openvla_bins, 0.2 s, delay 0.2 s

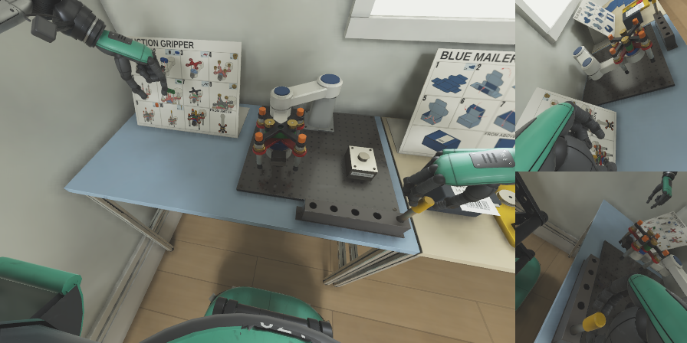R 333 59 376, 1 60 80, -93 -28 23, 28, tips 15 25 124, 24 68 125, 6 68 125, -10 40 66, -22 39 60. L -272 -207 496, 3 60 80, -96 23 -14, 21, tips 15 -22 124, 15 -72 126, 6 -43 74, -10 -40 66, -22 -39 60. Base. Head 11 45. Camera 480, -3 -60 -80

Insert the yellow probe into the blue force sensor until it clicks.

128 128 128 128 128 128 47 127 130 128 128 126 128 128 126 128 128 128 128 128 128 128 128 128 128 128 128 128 55 128 128 128 128 128 128 128 128 128 128 128 128 128 128 128 128 128 128 128 128
